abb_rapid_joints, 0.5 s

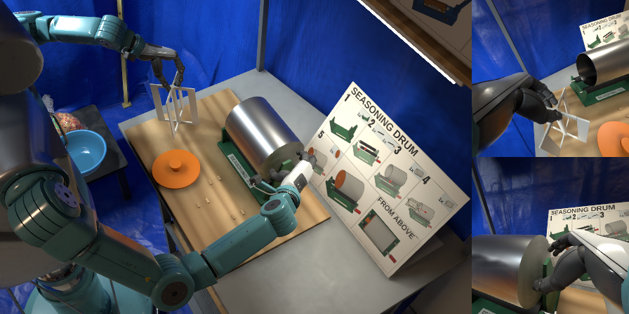R joints 33 25 -12 75 79 -44 -1, 622 -198 155, 19 78 -60, 97 -4 26, 70, tips 15 5 124, 21 89 126, 4 89 125. L joints 40 51 -42 125 40 -67 71, 479 164 197, 7 -44 -89, -100 -9 -3, 14, tips 15 -29 126, 22 -57 124, 5 -58 124. Torso joints 348. Base. Camera 101 -798 1234, 31 51 -80, 86 -50 1
T_ROB_R: MoveAbsJ [33.2,24.9,-12.0,74.7,78.9,-44.3,-1.1], vmax, fine, tool0;
T_ROB_R: g_MoveTo 69.6;
T_ROB_R: Set_thumb [15.2,4.5,124.2];
T_ROB_R: Set_index [21.2,89.0,125.6];
T_ROB_R: Set_middle [3.9,89.3,125.0];
T_ROB_L: MoveAbsJ [40.3,51.2,-42.1,125.0,39.9,-67.3,70.8], vmax, fine, tool0;
T_ROB_L: g_MoveTo 14.0;
T_ROB_L: Set_thumb [14.7,-28.5,126.2];
T_ROB_L: Set_index [22.0,-56.6,124.0];
T_ROB_L: Set_middle [5.1,-58.4,124.1];
Set_torso [348.1];
Set_base [0.0,0.0,0.0];

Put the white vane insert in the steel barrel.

T_ROB_R: g_MoveTo 69.8;
T_ROB_R: Set_thumb [15.3,3.9,124.1];
T_ROB_R: Set_index [21.2,88.8,125.4];
T_ROB_R: Set_middle [4.0,89.7,125.0];
T_ROB_L: MoveAbsJ [43.5,48.1,-37.2,115.9,51.8,-72.9,79.3], vmax, fine, tool0;
T_ROB_L: g_MoveTo 0.0;
T_ROB_L: Set_thumb [16.5,-50.5,120.2];
T_ROB_L: Set_index [20.3,-44.7,118.3];
T_ROB_L: Set_middle [4.4,-47.2,117.8];
Set_base [-0.1,-0.1,0.0];
